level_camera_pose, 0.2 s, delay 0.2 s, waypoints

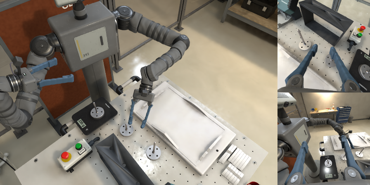R -311 619 579, 73 29 62, 67 -9 -74, 124. L -12 909 493, -25 62 -75, -95 0 32, 47. Camera 1937, 0 80 60, 100 0 0
R422655395573529562567491426124 L497727373475562425405500532047

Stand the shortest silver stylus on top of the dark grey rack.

L489725388471563428407500537064
